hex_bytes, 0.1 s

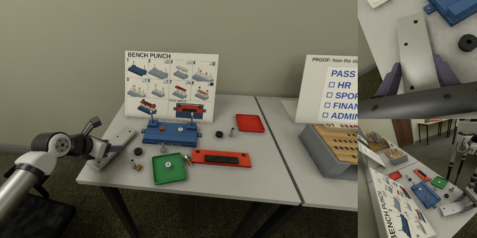R -256 485 422, 30 72 63, 90 0 -43, 58. Base. Head 5 40. Camera 514, 0 64 77, 100 0 0

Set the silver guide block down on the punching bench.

7FC7FF803800800800980800800800800800
